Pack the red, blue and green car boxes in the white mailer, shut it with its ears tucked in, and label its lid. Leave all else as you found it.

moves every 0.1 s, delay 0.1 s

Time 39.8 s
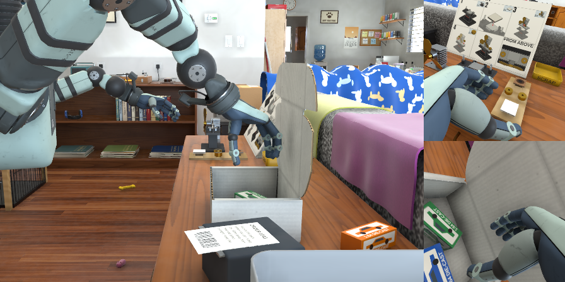C511 R520545447513599496591490539060t512503604i517576606m503575605r489576602e466475380 L468543596559557443431500427060t512497605i517425606m503424605r489424602e357534588

R499491454516507503500
R501493454516507503500
R504496455516507503500
R508498456515507503500
R512501458515508503500
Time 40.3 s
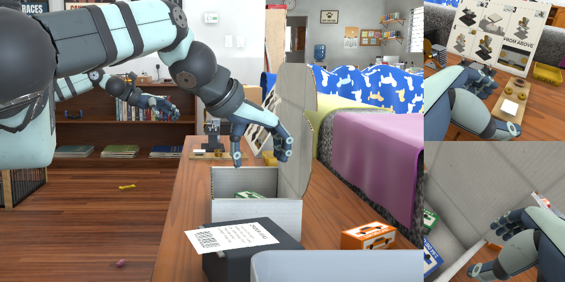C511 R520540423509596525596485523060t512503604i517576606m503575605r489576602e448502354 L467543596559557443431500427060t512497605i517425606m503424605r489424602e357533588

R515504461515508503500e485533493
R519506465515508503500e489519496
R522507467515508503500e493511498
R523506470515508503500e497504499
R524504473515508503500
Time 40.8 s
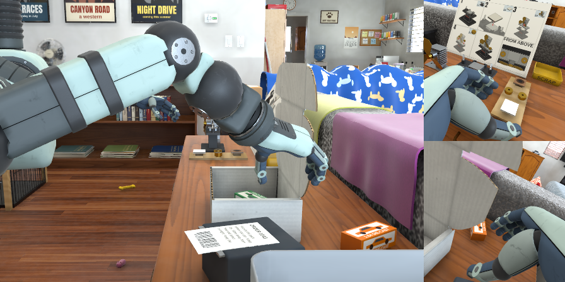C511 R529542404509586551599487504060t512503604i517576606m503575605r489576602e440519351 L467543596559557443431500427060t512497605i517425606m503424605r489424602e357534588

R525503475515508503500
R525501477515508503500
R525501478515509503500
R524500479515508503500
R520499483513507502500
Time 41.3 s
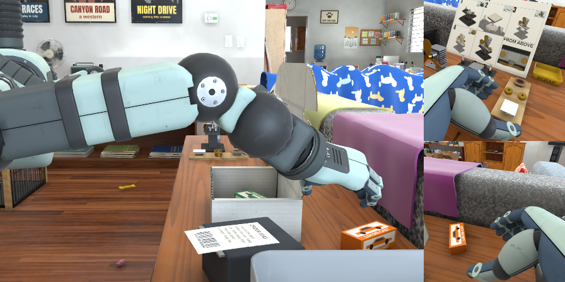C511 R543543390514568572599494486060t512503604i517576606m503575605r489576602e443515351 L468543596559557443431500427060t512497605i517425606m503424605r489424602e357533588

R515500487510506501500
R508500493
R502499498
hold
hold
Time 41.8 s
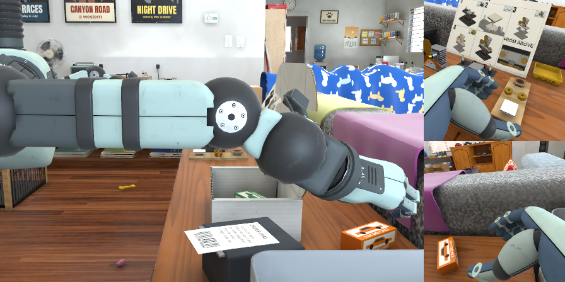C511 R551543385519557580597499477060t512503604i517576606m503575605r489576602e446511353 L468543596559557444431500427060t512497605i517425606m503424605r489424602e357533588

hold
hold
R499499501501500500500
hold
R499499501
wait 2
L499499500
R499496500 L499496500
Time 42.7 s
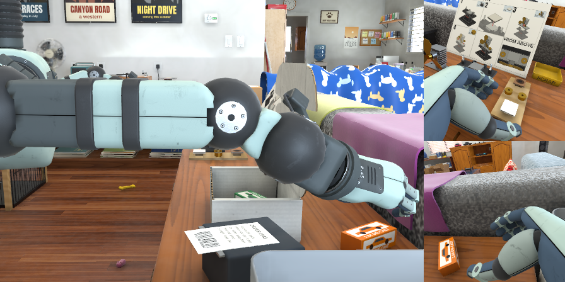C511 R551543385519557580597500477060t512503604i517576606m503575605r489576602e446511353 L468543596559557443431500427060t512497605i517425606m503424605r489424602e357533588

R499490500e501491500 L499491500e500491500
R499484500e501482500 L499484500e500484500
R499479500e501477500 L499479500e500479500
R499474500e501477500 L499476500e501477501
R499472500e501477500 L499473500e501476502
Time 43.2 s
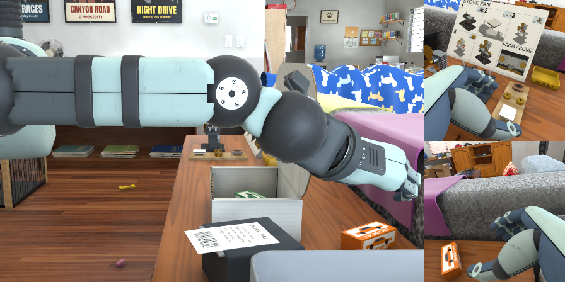C511 R551537385519557580597500477060t512503604i517576606m503575605r489576602e447505353 L468536596560557444431500427060t512497605i517425606m503424605r489424602e358527588

R499476500e501479500 L499475500e501478501
R499479500e501480500 L499479499e501479500
R499480499e501479500 L499480499e500479500
R499479499e500478500 L499480500e500479500
R499477500e500478500 L499478500e500478500
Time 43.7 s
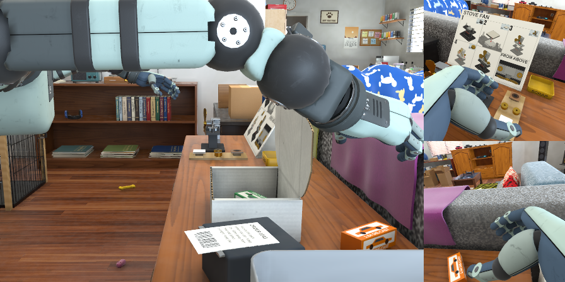C511 R551524385519557580597500477060t512503604i517576606m503575605r489576602e447493353 L468523596560557444431500427060t512497605i517425606m503424605r489424602e358515588

R499476501e501478500 L499477500e500478501
R499479500e501479500 L499479500e500479501
R499481500e500481500 L499481500e500481500
R499482500e500481500 L499482500e500482500
R498482500e500481500 L499482500e500482500
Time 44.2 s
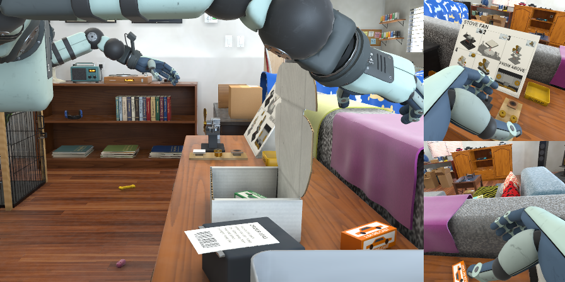C511 R551512385519557580597499477060t512503604i517576606m503575605r489576602e447482353 L468512596559557443431500427060t512497605i517425606m503424605r489424602e358503588

R498481500e500481500 L499482500e500481500
R499485499e501482500 L499485500e500482499
R499490500e501485500 L499490500e499487499
hold
hold
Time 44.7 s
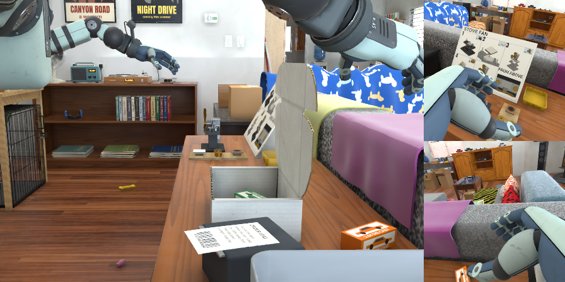C511 R551504385519557580597500477060t512503604i517576606m503575605r489576602e447472353 L468503596559557443431500427060t512497605i517425606m503424605r489424602e358494588

hold
hold
hold
B499499498
B494497488
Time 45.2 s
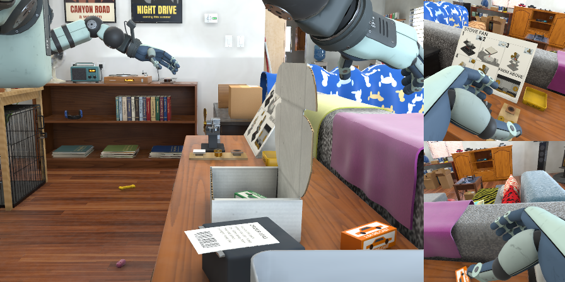C511 R551504385519557580597500477060t512503604i517576606m503575605r489576602e446472353 L468503596559557443431500427060t512497605i517425606m503424605r489424602e358494588

B486493471
R497498497 B478489454
B472486444
B470486440
B472487442
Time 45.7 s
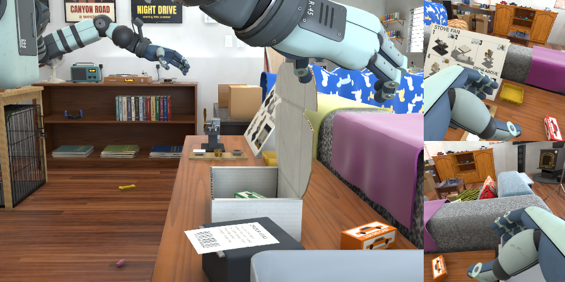C511 R528503353531557576593499463060t512503604i517576606m503575605r489576602e424472339 L477503574550557435421500439060t512497605i517425606m503424605r489424602e366494584

B477488451
B483491464
B492496482
hold
hold
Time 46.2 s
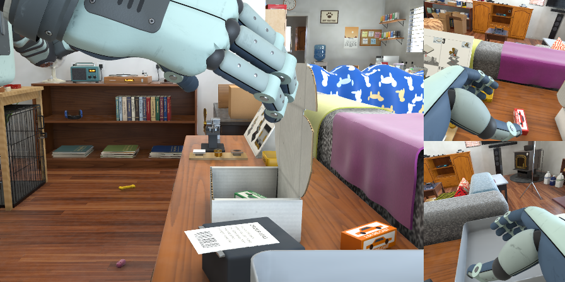C511 R502504327541556572587499450060t512503604i517576606m503575605r489576602e394472327 L483503553541557429413500450060t512497605i517425606m503424605r489424602e375494577

hold
hold
hold
hold
hold
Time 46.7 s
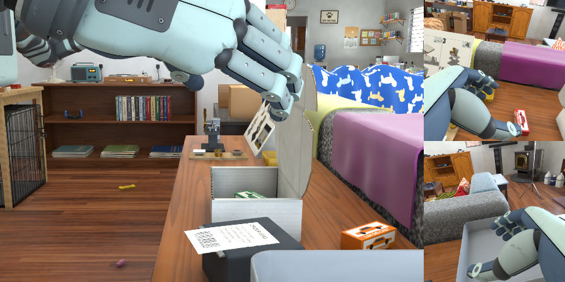C511 R503504328541557571587499451060t512503604i517576606m503575605r489576602e394472327 L483503554541557429414500450060t512497605i517425606m503424605r489424602e375494578

hold
hold
L504508495501495502500
L510516489501489504500
L514522485501485505500
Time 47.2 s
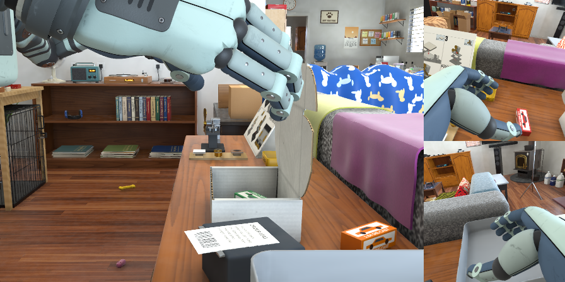C511 R503503328541557571587499451060t512503604i517576606m503575605r489576602e394472327 L485506553544559432416498445060t512497605i517425606m503424605r489424602e376494578

L516525484501483505500
L517526483502483506500
L517527483502483506500
L516527485502482506500
L515526487502482506500e568437488
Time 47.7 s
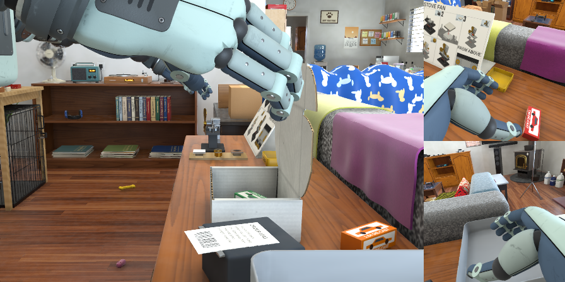C511 R503504328541557571587500451060t512503604i517576606m503575605r489576602e394472327 L495521544556566450438492422060t512497605i517425606m503424605r489424602e389479581

L516526486502482506500e579447472
L518526484502482506500e584462458
L519525484502482505500
L519525484502482505500
L519525484502482506500
